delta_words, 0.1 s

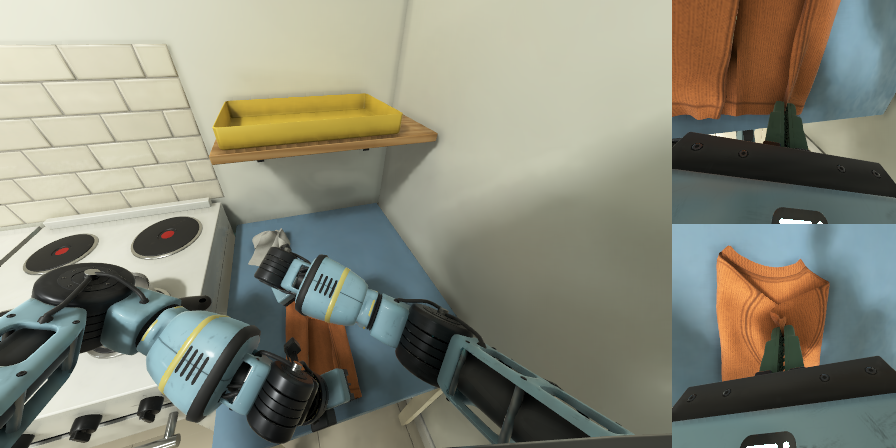R -73 558 357, 23 92 32, 82 -36 45, 4. L 8 570 128, 40 89 22, 88 -45 19, 3. Base. Head -3 40. Camera 1397, 0 65 76, 100 0 0

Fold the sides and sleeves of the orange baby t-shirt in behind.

R left 3 near 1 open 2 L left 3 tipaway 0 open 2 B500500500
